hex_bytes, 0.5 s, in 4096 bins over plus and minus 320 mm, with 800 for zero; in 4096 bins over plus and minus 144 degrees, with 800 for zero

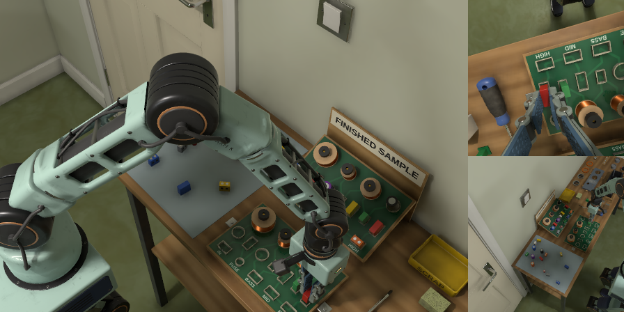R 143 1073 524, 0 100 0, -67 0 74, 13. Base. Camera 1131, -1 77 63, 100 1 0

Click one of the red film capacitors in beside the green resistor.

8007FF8278057FB800FFF800800800
